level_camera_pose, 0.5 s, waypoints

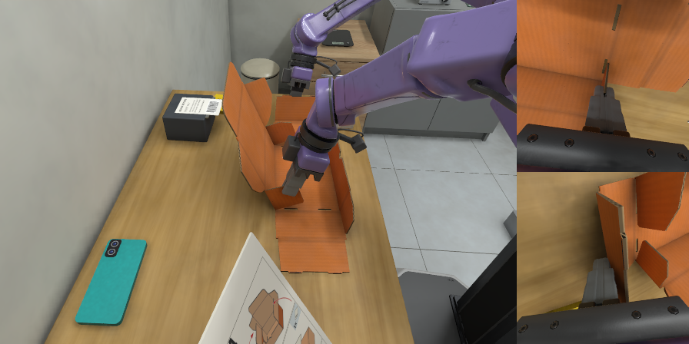R 94 522 785, -17 88 -43, 0 -44 -90, 0. L 67 494 477, -29 96 0, 0 0 -100, 2. Base. Camera 566, 0 69 73, 100 0 0
R523631446483588457500456410000 L517624369471596500500500400002 B500500500

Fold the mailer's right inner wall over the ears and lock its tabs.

R522620435472591471500469405000 L517624369472596500500500400000
